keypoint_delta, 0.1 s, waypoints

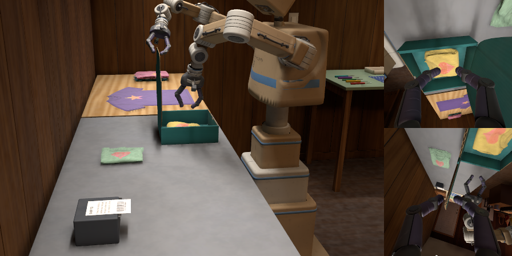R -148 267 1851, -6 62 -78, 96 25 13, 19, tips 0 -17 147, 0 19 147. L -16 460 1686, -17 94 29, -98 -14 -13, 30, tips 0 23 146, 0 -23 146. Base. Camera 628, 0 32 95, 100 0 0

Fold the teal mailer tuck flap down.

R500500500515504502485496498t500509500i500492500 L499500500496500500505501501t500500500i500500500 B500499500
